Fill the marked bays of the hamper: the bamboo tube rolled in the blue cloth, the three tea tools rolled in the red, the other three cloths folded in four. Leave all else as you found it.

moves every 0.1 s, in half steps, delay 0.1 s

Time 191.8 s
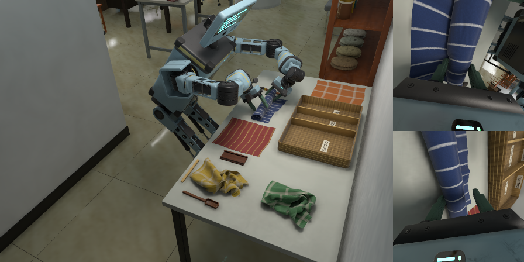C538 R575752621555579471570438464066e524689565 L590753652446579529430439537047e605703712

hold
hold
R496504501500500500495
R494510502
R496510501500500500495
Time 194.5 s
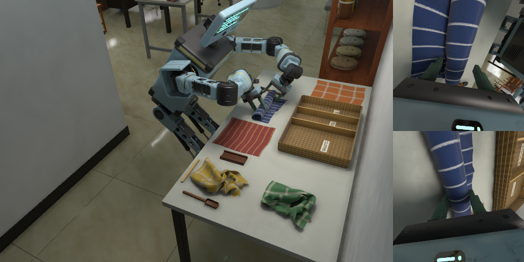C538 R574754621544587476577450460046e523690563 L591751652456587523423450540073e606699717

R502500499518500530500e493496494 L506494498483500468500e505488519
R503500501518500530500 L505496496484500470504e503468529
R503498501516500530500 L503496497483500468500
R500498500517500532500 L502494499483500468500
R502498499517500532500 L502498499484500470500
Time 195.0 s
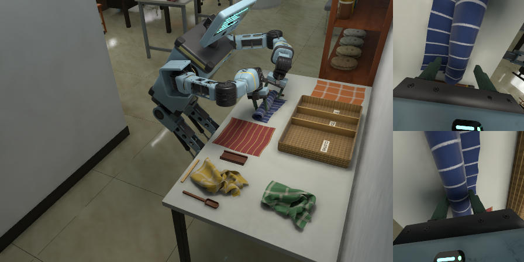C538 R575754621517598491587481454046e523691563 L592750652484598509413482546077e607692725

R502498499518500530500 L502498499484500470500
R503500501518498530500 L502500499483500468500
R503498501519498531500 L502500499483500468500
R502498499517500532500 L503502501484500470500
R502498499516500530500e520514518 L502504499484500470496
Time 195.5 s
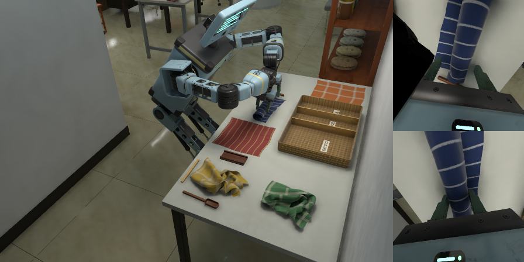C538 R575754621488599507588514455046e526696565 L593749652513599493413514546077e607688730

R502500499516500530500 L504504499483500468500e498484505
R502500499516500530500 L504504499483500468496
R502498499516500530500 L506504498484500470500
R502498499517500532500 L505506496484500470496
R504498499517500532500 L507506495483500468500
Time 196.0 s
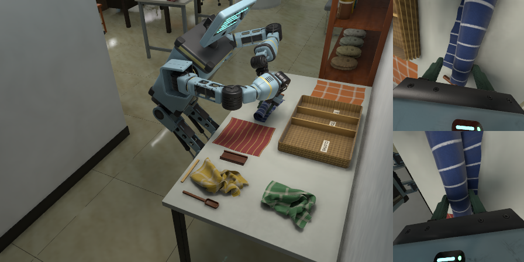C538 R576754621460589521579545459046e532701571 L594751651540589479421545541066e607686730

R502498499515498528500 L507504497486500469500
R500498500511498517500 L504502499491500482500
hold
hold
hold
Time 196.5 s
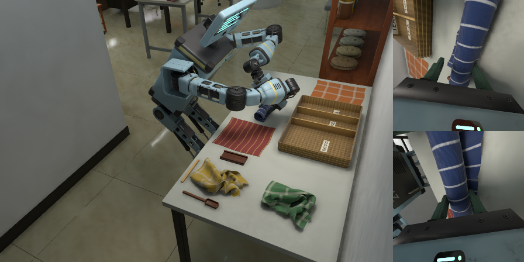C538 R576754620446579529570562463046e535705576 L594751651554579471430561537066e607688728

L498506501500500500495
L496512501
L496512501499500498495
L498506501
L498502501500500500495
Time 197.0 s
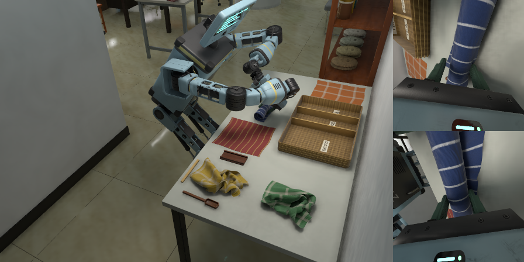C538 R576754620446579529570561463046e535705576 L594753651555579471431562537056e607689727

L500500500
L500500500500500500495
hold
L500500500500500500495
hold
hold
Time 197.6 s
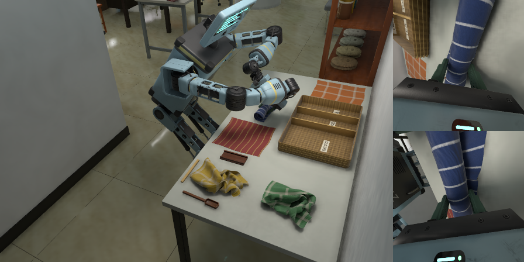C538 R576754620446579529570561463046e535705576 L594753651554579471430562537048e607689727

hold
hold
R499494503500500500520
R497490503
R498492501
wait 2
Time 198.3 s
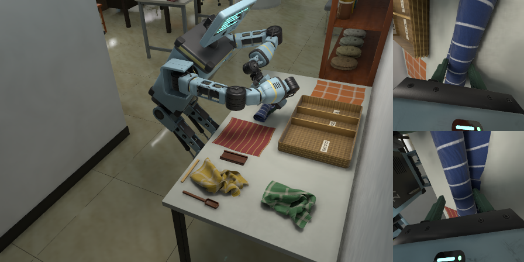C538 R576752621446579529570561463066e534704575 L594754651555579471430562537047e607689727

hold
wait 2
R503496503493500488504e495480491 L502500499507500512500
R508494503485500473507 L502500499515500527500
R510492505483500468500 L502498499517500532500
R510494505483500468500e493486488 L502500499517500532500e499492509
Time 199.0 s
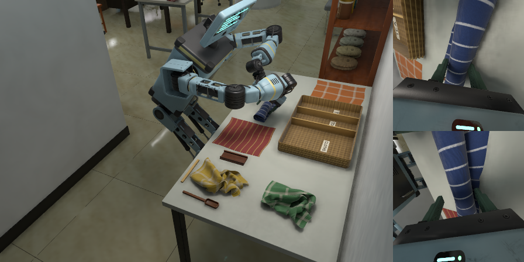C538 R577752621459588522578547459073e532699572 L594753651542588479422547541047e607688729

R510494505483500468500e482470481 L502500499517500532500
R508496505483500468504 L502498499515500533500
R507496506483500468500 L500500500515500533500
R507496508483500468500 L502498499517500532500
R505498507483500468500 L502500499517500532500
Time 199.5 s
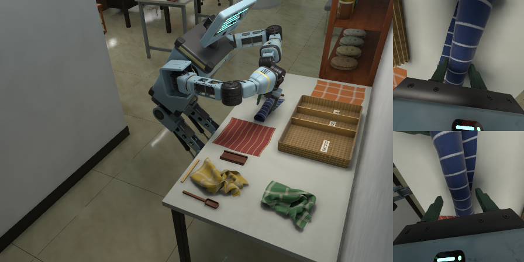C538 R580750623487599507588515454077e528692569 L595753651513599493413515546047e607689729

R505498507483500468500 L501500497517500532500e500510483
R505500507483500468500 L502500499517500532500
R507502506483500468500 L502498499517500532500
R507504506481500469500e500480504 L502500499517500532500
R507504506481500469496e500478504 L502500499517500532500
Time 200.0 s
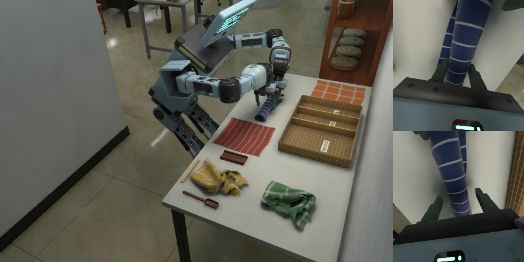C538 R581750625517598491587480455077e527687568 L595753650483598509413481546047e607694723

R508504505483500468500 L502498499515500533500
R508506505483500468496 L502498499517500532500e493518466
R508504505483500468500 L501498497517500532500
R508506505481500469497 L499500498517500532500
R511508502481500469500 L502502499517500532500
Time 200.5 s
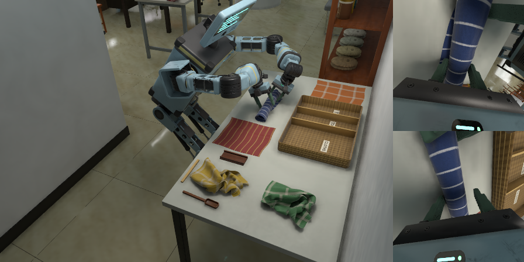C538 R583752626545586476576449460066e529685571 L595753650455586523424449540047e605700713

R512504504484500470500 L503500501516500530500
R507502502491500482500 L500500500509500518500
L500498500
hold
hold
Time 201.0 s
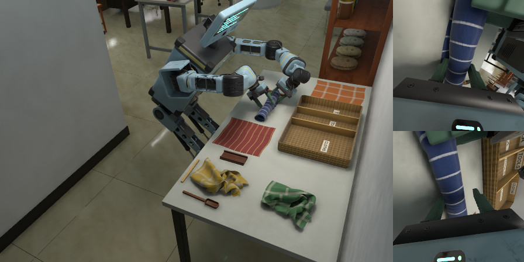C538 R585752627557577470568436464066e531685574 L596753650444577529432436536047e603703707

R500500500
L500500500501500502500
R501500502502498499500
R501500504510492498500
R502500506518486495500
R501502508520484496500
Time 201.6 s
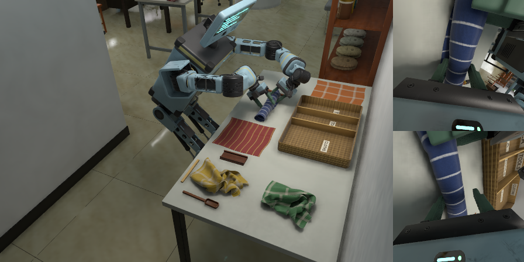C538 R585752628558578476569437464066e528687570 L596753650443577530432436535047e603704707

R501502508520486496497
R503502507518486497500
R502504506516488498493
R500506504510492498500
R499506503504498499493
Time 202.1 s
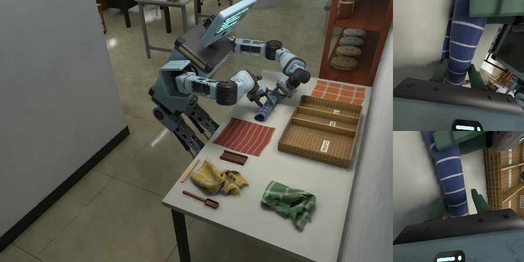C538 R586753629562578496572441462059e522691562 L596753650443577529432436535047e603704707

R499508503500500500500
R501506502500500500493
R500502500
R500500500500500500493
L500498500498502501500
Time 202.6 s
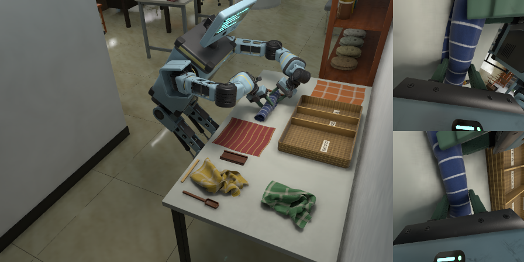C538 R585754630562578497572441462047e522692562 L596753650443577529432436535047e603704707

R500500500500500500493
R500500500500500500504
hold
hold
L498500501
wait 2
L500494500500502500519
L498490501
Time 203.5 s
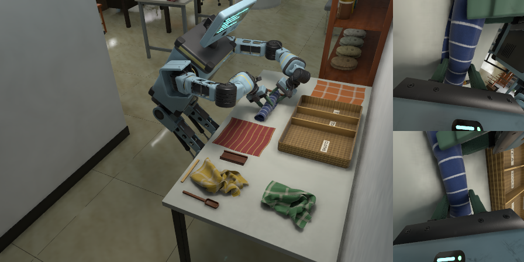C538 R585754630562578497572441462047e522692562 L596753650443577529432436536047e603703707

L498490501500500500500
hold
hold
hold
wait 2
L506490498e498486494
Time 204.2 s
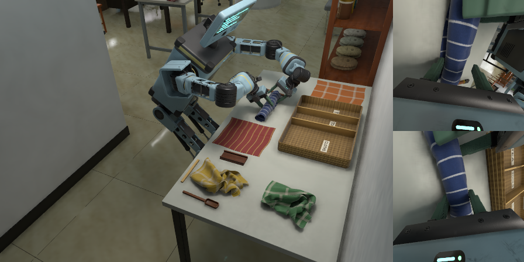C538 R585754630562578497572441462046e522692562 L596752650443577530432436536066e603703707

L513480495e496476489
L518472495e495470487
L517470500501498497500e497472493
L515464505502486493500e504468516
R500498500501500502500 L514464509501474487500
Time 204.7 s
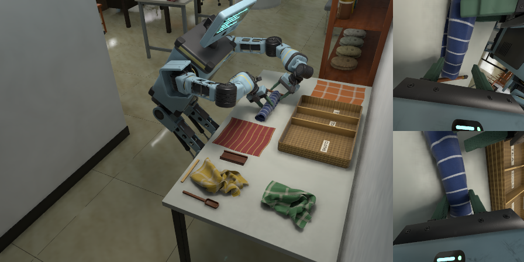C538 R585754630562578497572441462046e522692562 L599744650444578528429437532066e603695707

R502500499504500509500 L515464518502470482500
R502500499508500516500 L516462524504470481500
R502498499512500519500e495486498 L514462531504470483500
R502498499512500521500 L514464537504468483500
R504498499512500521500 L514468546504468481500
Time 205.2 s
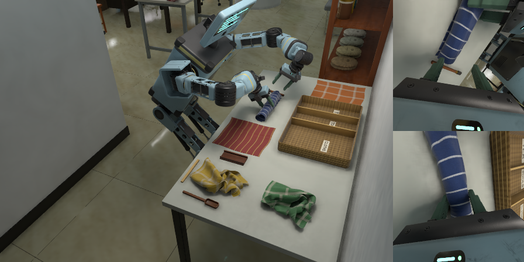C538 R586754629551586503579455459046e521689562 L603735657451586515414450508066e606686722

R504498499512500521500 L511470551504470481500
R502498499512500521500 L510472554502470484500e497466576
R502498499511500522500 L509474557502470484496
R502498499511500522500 L507478557504470481500
R504498499512500519500 L507480557504470481494
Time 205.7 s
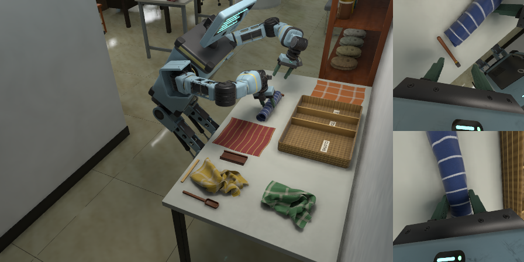C538 R587754629532594512586476455046e522690562 L606728671464593506408465481062e605679743

R504500499512500519500 L508484555504468483500
R502500499511500522500e509506507 L508486555504468483500
R502500499511500522500 L507488551504470483500e479480562
R503498501512500519500 L506490549504470481495
R502498499507500512500 L504490543504470481500
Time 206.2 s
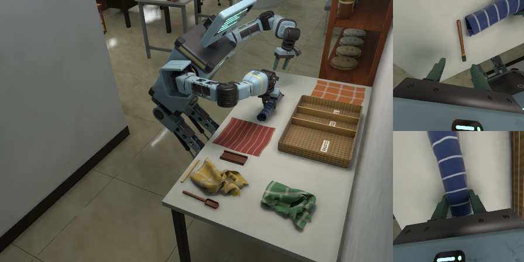C538 R587754629514597522589498454046e524692564 L608724685479598500413482454055e600674760

L505494541502470484500e484504547
L506494536502470484500e486508542
L505494535504470483495e488510537
L504494533504470481500e488506530
L503496529504472483500e489508528
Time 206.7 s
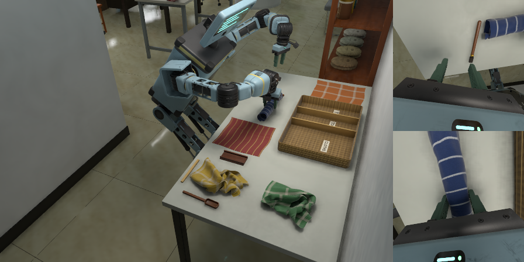C538 R588754629512597523589500454046e524693564 L610722695495600499428496431050e596676771

L503498518503482490500
hold
L500500500
L499500498500500500500
hold
R500498500
R500490500
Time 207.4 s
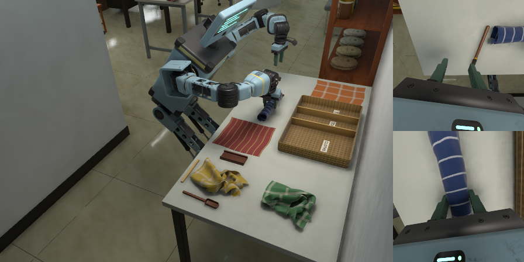C538 R588754629512597523589500454046e524693564 L610722697500600500434500425050e596676773

R502482499
R504478499
R504476499
R504474499500508500500
R506474498500516500500e496478500
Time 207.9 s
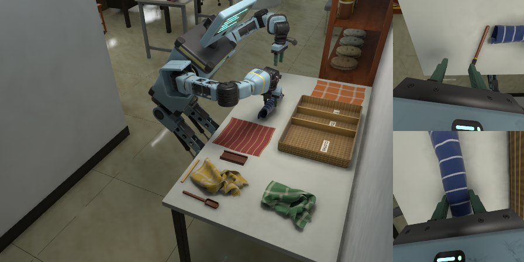C538 R588749628512597523588500453046e524690564 L610722697500600500434500425050e596676773

R507472497500522500500e496478501
R509472496502528499500e496478501
R513470495502530499500
R517470493500532500500
R519470493500532500500
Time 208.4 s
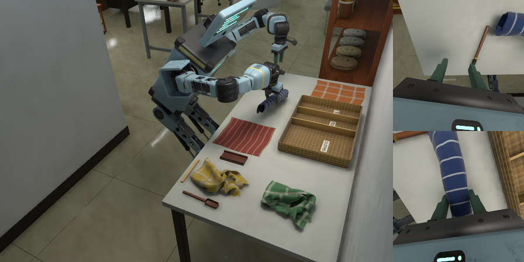C538 R591742627517597520575500434046e524685565 L610722697500600500433500425050e596676773

R522470491499530498500
R528472489500530500500
R532474488500530500500
R534476487500532500500
R534480487499532498500e508484516
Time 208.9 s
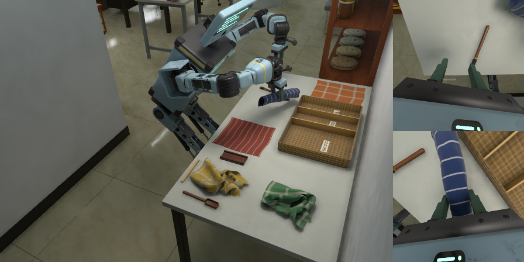C538 R598735624522597514553500415046e526680569 L610722697500600500433500425050e596676773

R537484484501532497500e512484519
R539484485501530497500e512484521
R539488485500530500500
R537490486500530500500
R537492486499530498500
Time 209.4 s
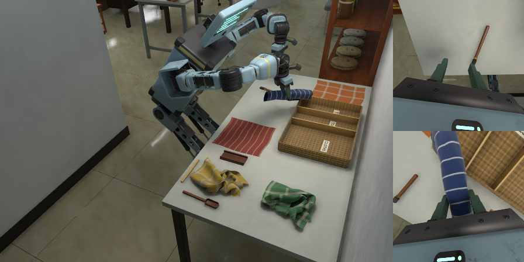C538 R608731620525597507526500403046e530677575 L610722697500600500433500425050e596676773

R535492486499532498500
R534494489500532500500
R532496488500530500500
R530498488499530498500
R528498489499530498500
